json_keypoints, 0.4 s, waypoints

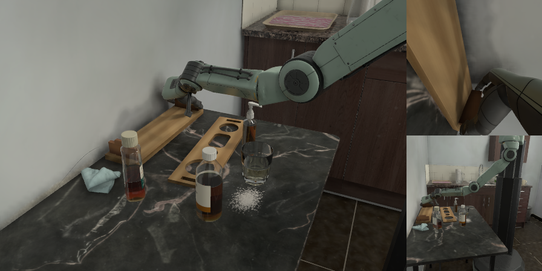R 264 -768 39, -60 -44 -67, 59 -81 0, 61, tips 19 2 149, 19 110 150, 8 55 76, -14 51 67. Base. Camera 744 317 548, -40 -79 -47, -89 45 0
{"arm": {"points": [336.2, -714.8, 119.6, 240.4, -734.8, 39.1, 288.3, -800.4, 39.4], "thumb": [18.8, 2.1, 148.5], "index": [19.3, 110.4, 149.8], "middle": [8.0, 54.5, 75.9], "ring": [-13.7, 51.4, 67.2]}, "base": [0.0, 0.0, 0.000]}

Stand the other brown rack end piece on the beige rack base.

{"arm": {"points": [336.4, -715.0, 119.6, 239.3, -733.1, 39.2, 289.3, -801.7, 39.2], "thumb": [19.1, -1.3, 148.4], "index": [19.1, 112.4, 149.1], "middle": [8.0, 53.7, 76.4], "ring": [-13.7, 51.5, 67.2]}}
